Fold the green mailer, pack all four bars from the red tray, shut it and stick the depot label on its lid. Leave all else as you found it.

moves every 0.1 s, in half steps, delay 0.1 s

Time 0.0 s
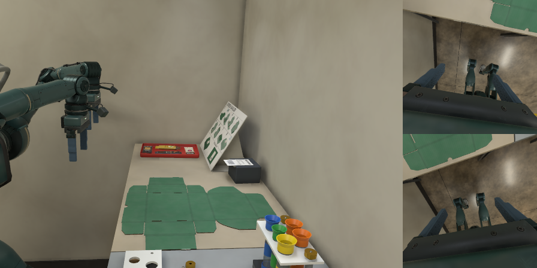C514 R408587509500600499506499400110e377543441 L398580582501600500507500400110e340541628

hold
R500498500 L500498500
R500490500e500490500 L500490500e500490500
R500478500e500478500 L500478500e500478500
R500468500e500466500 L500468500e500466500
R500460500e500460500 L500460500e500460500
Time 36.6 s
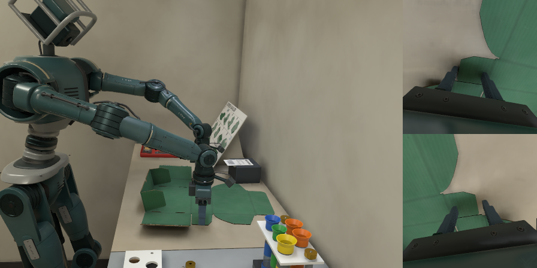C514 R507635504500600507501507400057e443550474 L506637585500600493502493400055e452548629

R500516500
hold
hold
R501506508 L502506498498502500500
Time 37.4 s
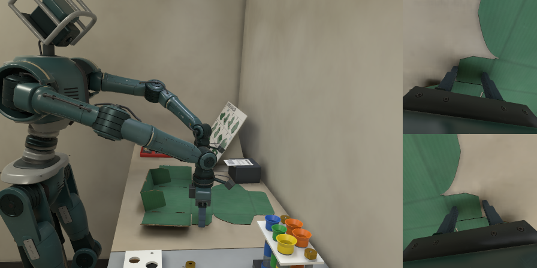C514 R507637506500600506501506400055e443552477 L507637584500600494501494400055e452548628

L501500492
R500498512 L501496492
R500492512 L499492492
R500484512508498499500 L499484490494500501500
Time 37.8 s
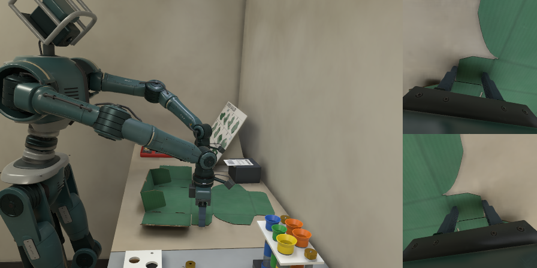C514 R507637507500600505500505400056e444551477 L507636584500600494501494400056e453548628

R500476512512498500500 L498476488488500500500
R498470514514500500500 L498468484484500500500
R498466518516500500500 L500464482482502500500
R499462524522500499500 L499460478480502501500
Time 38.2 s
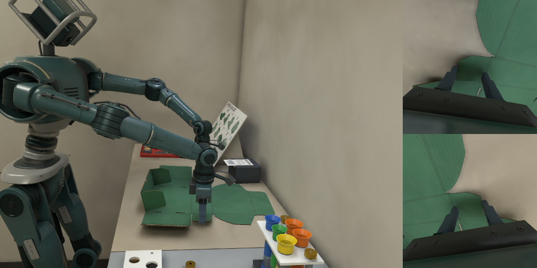C514 R507633507500599510501510401056e443550474 L507633584500599489501489401056e452547631

R499462526526498501500 L499460474476500499500
R498464531528498500500 L498462470472500500500
R498468534528498500500 L498466468472500502500
R499476538522500501500 L499474464478500501500
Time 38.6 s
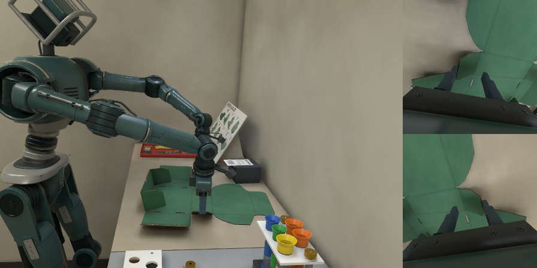C514 R507624511500596526501526404055e441547468 L507623580501596473501473404056e451544638

R499484540516500502492 L499484464484500500491
R498490547514498500500 L499490458486500500500
R499498553514498500487 L500496452486502502488
R499512555514500502500 L499508446488502502500
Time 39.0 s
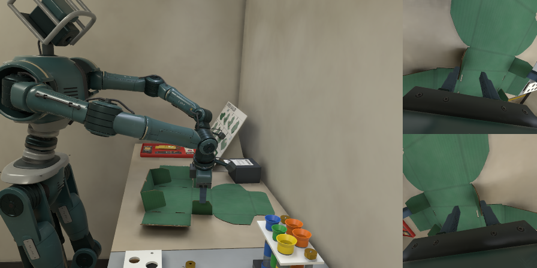C514 R507618516501594535501535406048e441547468 L507618574501593464501464407047e451544638

R499526553512500502492 L499520448488500502492
R498542549510500501500 L500536452490500501500
R499552540510500501496 L501546458490500501496e504530467
R501546538510500499500 L501546462490500499500
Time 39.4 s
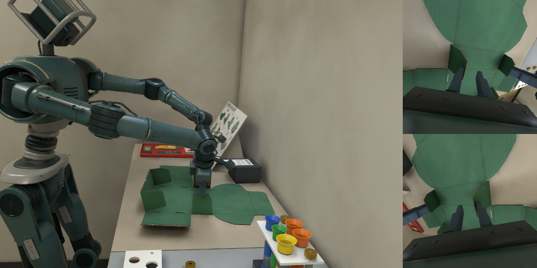C514 R507623528499590543501543410026e442552473 L507622563500590457501457410026e452550631

R500544528506500499500 L498544472
R499544520 L497544480
R502538512 L502536486498500500500
R501522504 L501522494
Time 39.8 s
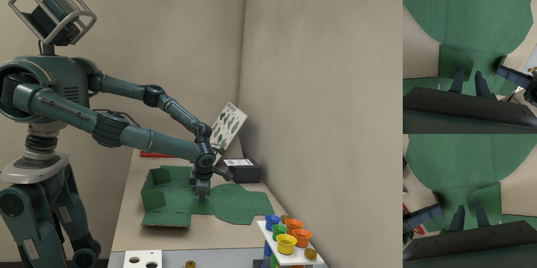C514 R507631534500588547501547412024e442558479 L507631557500588453501453412025e451556625

hold
L500502500
hold
hold
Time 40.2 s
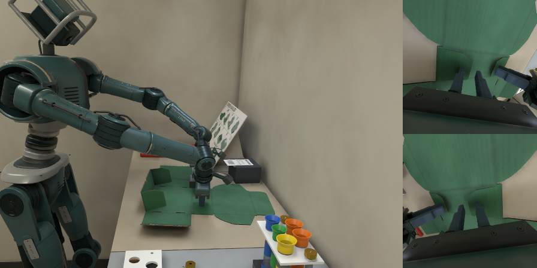C514 R507632534500588547501547412024e442558479 L507633557500588453501453412025e451557625

R500486486490500499506 L488462503504500499503
R500466472476500501500 L474430505510500499517
R506458455466500504500 L457442511524498495500
R509470446461500507496 L442484517537498491523
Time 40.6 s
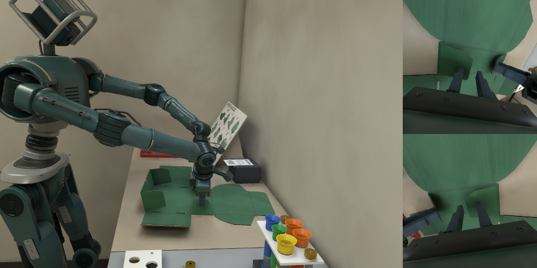C514 R507630531500592539501539408030e443554478 L505625557501590456500456410034e452550629

R516492437455498510500 L434510522543498489500
R519508439455498510483 L436516522541498489520
R511512460465498508500 L441520526535498490500
R504508483478498505482 L449524525527496489520
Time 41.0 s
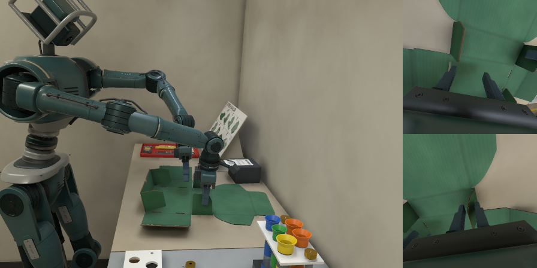C514 R510627518493600507500507400014e447550491 L491625562510598485499485401070e453535628

R499506496490500503500 L457528524519496488500
R500502500496500501500 L460532519515498488521e501504494
L455536514513498490500e501514494
L453540510511498495500e502518488
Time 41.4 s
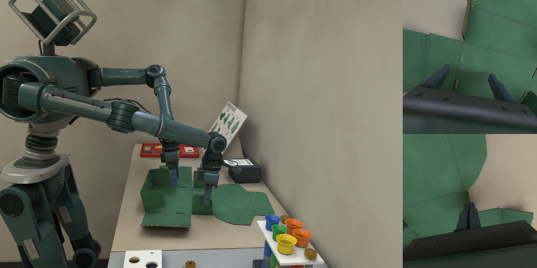C514 R510628517492600500501500400003e447551494 L483630566518598497500497400094e453533626

Re500502502 L470540504e501532492
L488538500e500544500
Re500496502 L498526500e501534504
L498526502e500524498
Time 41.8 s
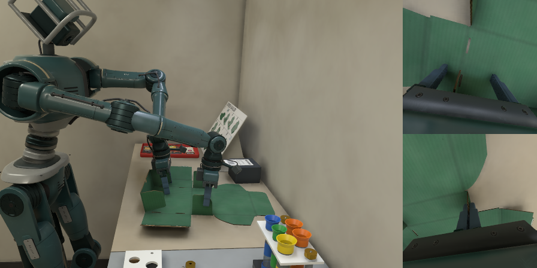C514 R510628517492600500501500400002e447551494 L476636566522598501501501400099e454538626

hold
hold
R492496501499500496504
R482490500501500490500
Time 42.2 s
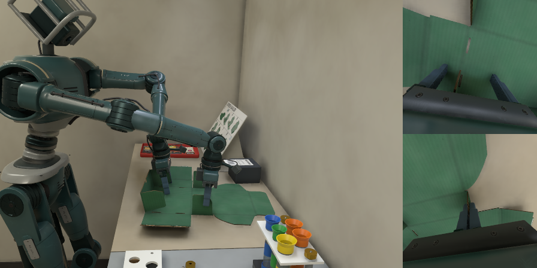C514 R510628517492600500501500400002e447550494 L476636566522598501501500400099e453539627

R472484500502500482500
R462482501501498478500
R454484504501498476500
R448490507501498478504
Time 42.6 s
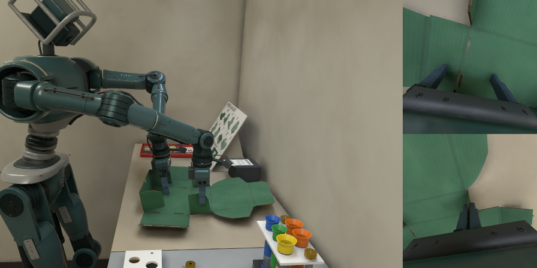C514 R506625516507600499500499400003e445541477 L476636566521598500499501400099e453539627

R446500507501496478500
R444510507501496478500
R444522507502496482500
R446530507502496488500
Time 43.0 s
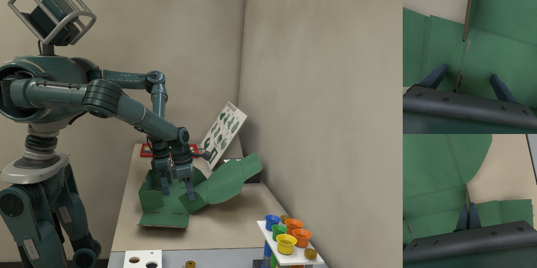C514 R496623516531595498499499400004e439533465 L476636566521598500499500400099e453539626

R454538506503496494500e487526473
R463540507502496498500e492534481
R470542506503496506500e497526492
R476544505502496516500
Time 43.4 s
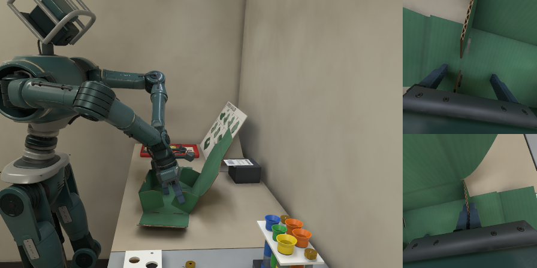C514 R490626516539592499499499400004e437536461 L476636566522598500499501400099e453539626

R484554504501496526500
R491560505500496530500
R497556504502496528500
R501546504501498522500
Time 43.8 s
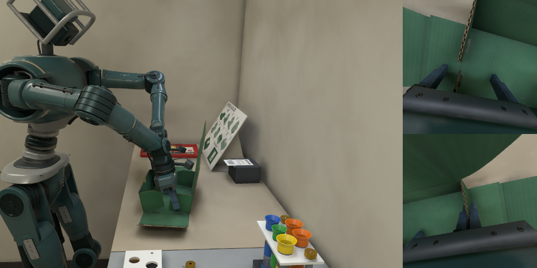C514 R486634516525597500500500400004e439540464 L476636566522598500500500400099e453539626

hold
R504524503499496508500
hold
hold
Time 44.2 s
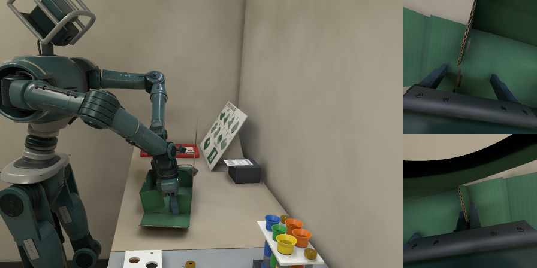C514 R485636516519598500500500400003e440541465 L476636566522598501501500400099e453539626

L500506516501500492487
L499488526499500480472
Re503508508 L508484533500500470500e494494533
L519484526499500464465e492514535
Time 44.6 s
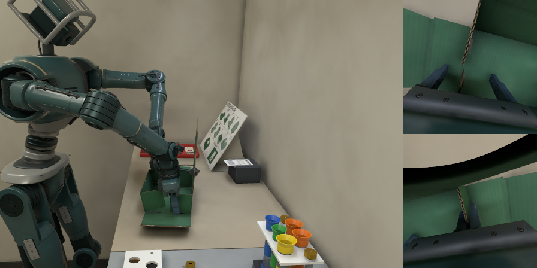C514 R486636517518598501501501400003e440541465 L476635570531595500501500400087e453538631

L523496519500500468500
L524500513501500474469
L525502509501500480500
R500514498 L525506505500500488474
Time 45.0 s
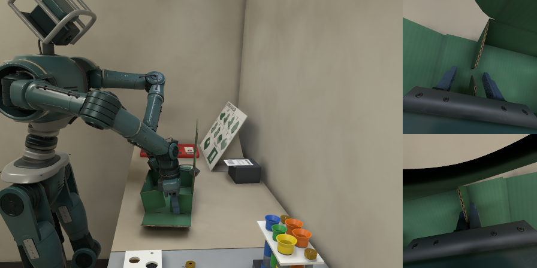C514 R486636517518598501501501400003e440541465 L479633573549587500501500400055e452541634

R500504498499500504500 L524512501
R499494496499502508500 L522516501501500504481
R499492496 L510516501499500510500
L502514500500500516487
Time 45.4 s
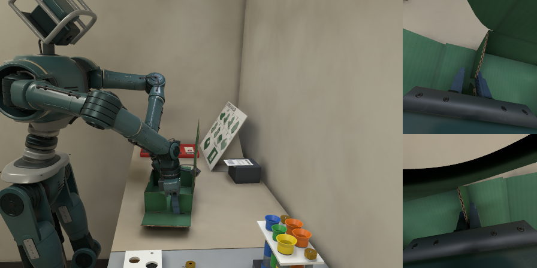C514 R486636517515599501500501400003e440541465 L484634574553585500501500400020e452542633

R502498498 L496512501500500518500
L494512499500500516490
hold
L497512506503498506500
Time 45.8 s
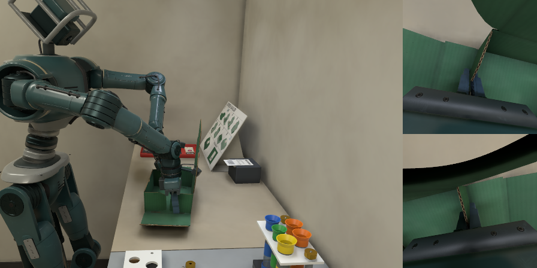C514 R486635516514599500500500400003e440540465 L484635573543590499500499400004e452541633

hold
L497514506
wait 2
R502502500500500498511
R504498501500500498523
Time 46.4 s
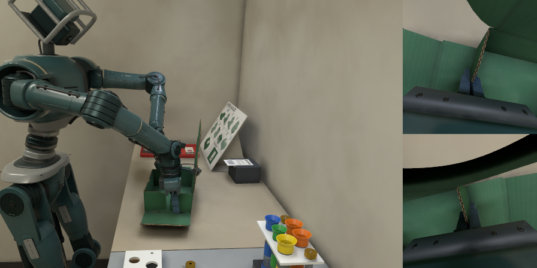C514 R486635516514599500501500400004e440540465 L484635573543590499500499400003e452541633

R500482502500500502500
R496460501501500506516
R492428497505500511500
R489408489510498515492
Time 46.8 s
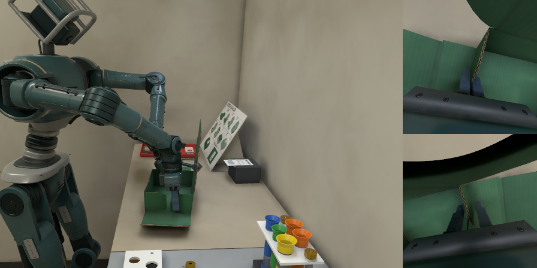C514 R485627516510599501501501400029e439536463 L484635573543590500500500400003e452541633

R487416463514498514500
R486440433518500512486
R486466409519500510500e438494423
R489486399521500507495e434506428
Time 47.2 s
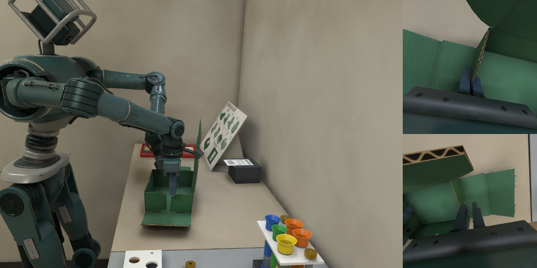C514 R482613504502599513501513401010e429532449 L484635573543590500500500400003e452541633

R493504396521500503500e438518437
R497518396520500501495e445524450
R499532399522498501500
R501544409520498501500
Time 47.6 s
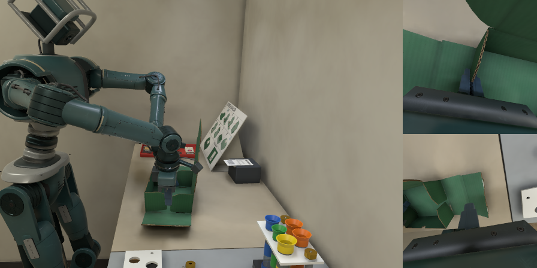C514 R481616482500596529501529404000e417536438 L484635573543590500500500400003e452541633

R500566439512500500500
R501580474504500499500
R501562496
R502530500
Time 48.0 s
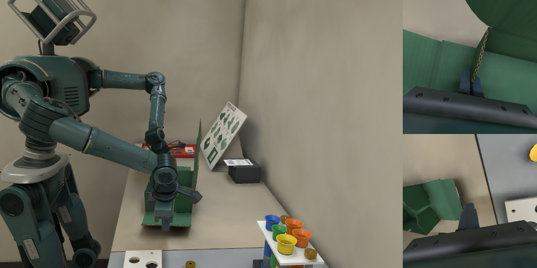C514 R481629474499594534501534406000e416544438 L484635573543590500500500400003e452541633

R502508500
hold
hold
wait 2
R501500504
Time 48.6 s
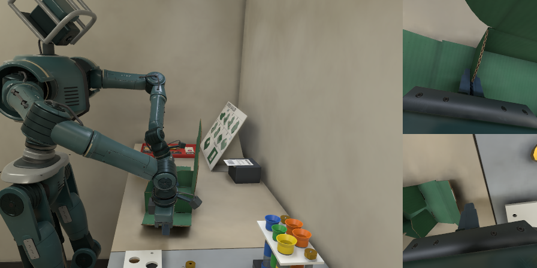C514 R481630474500594534501534406000e416545438 L484635573543590500500500400003e452541633

hold
R500500502
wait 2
R504510516500498500500 L499516506
R506516530500498500510 L499518506
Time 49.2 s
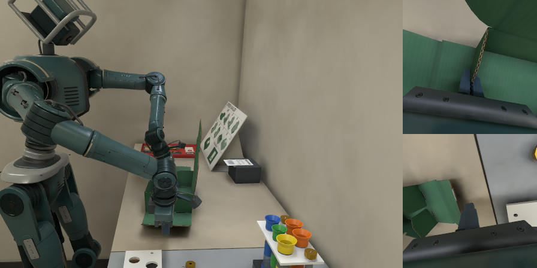C514 R481630474500594534501534406000e417545439 L484635573543590500500500400003e452541633

R505504538
R503484536500500500523
R501466538
R501460536500500500521
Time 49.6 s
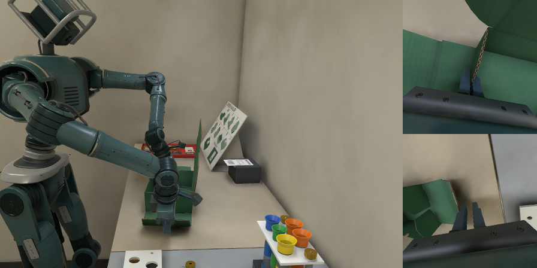C514 R482630481500594534502534406018e418545440 L484635573543590500501500400003e452541632

R503456536
R503456540500500502521
R502456548498500500500
R501458554496500501520
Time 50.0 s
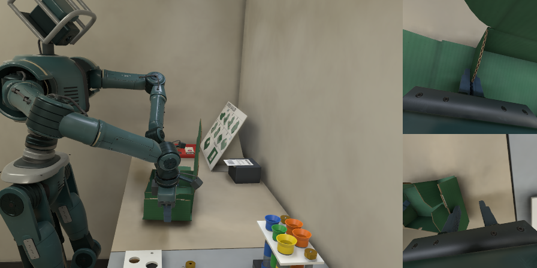C514 R481620489499594534502534406052e419540440 L484635573543590500501500400003e452541633

R502468562494500501500
R502480566492500501520
R503494570492500499500
R503506568492500499500
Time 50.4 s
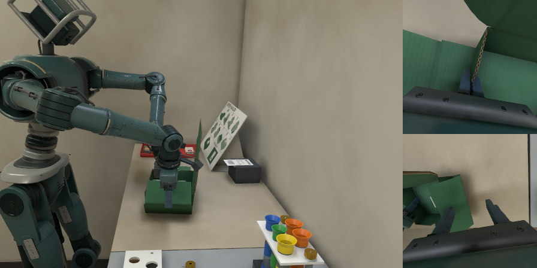C514 R481614500500595530502530405076e423537443 L484635573543590500501500400003e452541633

R501518568492500501500
R500526566494500501487
R501528558e535506540
R502526548498500500478
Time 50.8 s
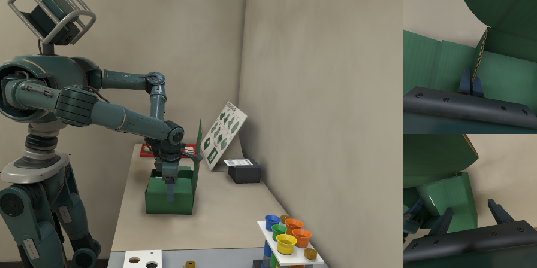C514 R481617516500597525502525403072e432537453 L484635573543590501501500400003e452541632

R502522532496500497500
R503522520491500491488
R505528505483500478500
R508534497479502464491
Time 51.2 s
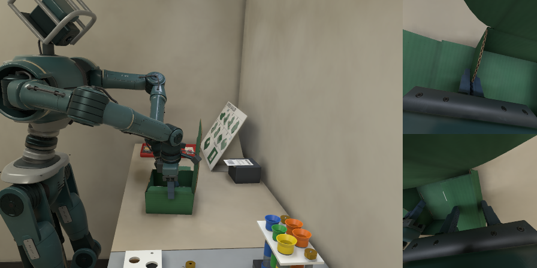C514 R481621522505598520503520402049e435537457 L484635573543590501501500400003e452541632

R507538493478504454500
R505540495480504452490
R505532491484504456490
R503526494491504463490
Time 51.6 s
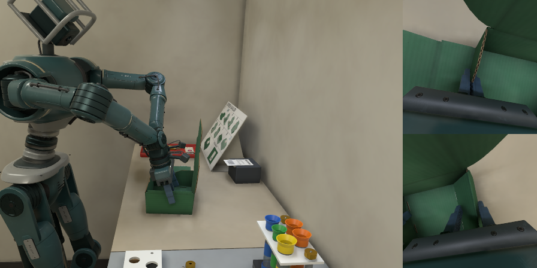C514 R482627520536593504504503400031e436537459 L484635573543590501501500400003e452541632

R503520494495504474493
R501520496498502486490
R501520494499500494490
R501518490500500498476
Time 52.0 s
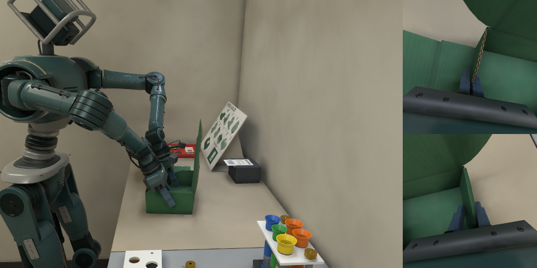C514 R482629519551586502503500400022e435541458 L484635573543590501501501400003e452541632

R501514492
R499512494
hold
R500508500
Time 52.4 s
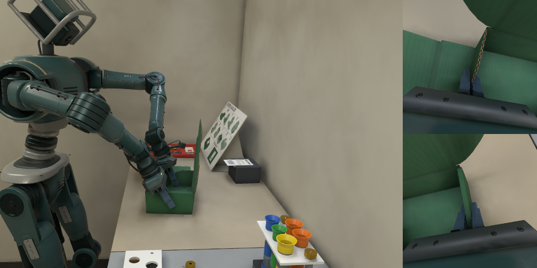C514 R482630517552585502503501400010e435541457 L484635573543590501501501400003e452541632

hold
hold
hold
hold
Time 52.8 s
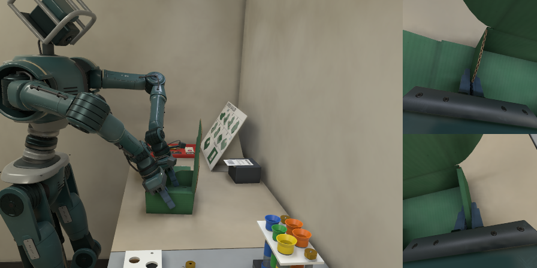C514 R482630517552585502503501400009e434541457 L484635573543591501501500400003e452541632

hold
hold
hold
hold
